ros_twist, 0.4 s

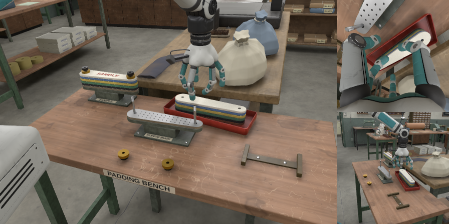R 652 -321 928, -1 1 -100, 93 -37 -1, 126, tips 0 -55 147, 31 -10 147, 45 63 147, -47 65 147, -17 -6 147. Base. Camera -136 -369 1333, 83 17 -53, 16 -99 -6

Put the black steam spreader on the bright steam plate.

twist: {linear: {x: 0.025, y: -0.027, z: -0.098}, angular: {x: 0.00, y: 0.01, z: -0.03}}
gripper: {position: 0.125}
thumb: {thumb_x: 0.000, thumb_y: 0.000, thumb_z: 0.000}
index: {index_x: 0.000, index_y: 0.000, index_z: 0.000}
middle: {middle_x: 0.000, middle_y: 0.000, middle_z: 0.000}
ring: {ring_x: 0.000, ring_y: 0.000, ring_z: 0.000}
little: {little_x: 0.000, little_y: 0.000, little_z: 0.000}
cmd_vel: {linear: {x: 0.000, y: 0.000}, angular: {z: 0.000}}
